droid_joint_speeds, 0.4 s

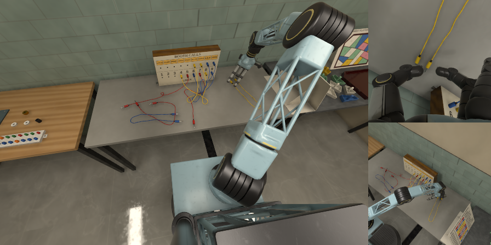R joints 40 48 22 78 -16 53 -147, 791 -359 100, 9 2 -100, -64 77 -4, 27, tips 0 -26 158, 30 125 157, 0 24 160, -30 122 159. Torso joints 495. Base. Camera 9 192 782, 52 -8 -85, -14 -99 0

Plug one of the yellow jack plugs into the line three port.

[-0.19, 0.21, -0.13, -0.22, 0.12, 0.11, 0.50, 0.83, 0.000, 0.000, 0.000, 0.000, 0.000, 0.000, 0.000, 0.000, 0.000, 0.000, 0.000, 0.000, 0.000, 0.000, 0.000, 0.000]
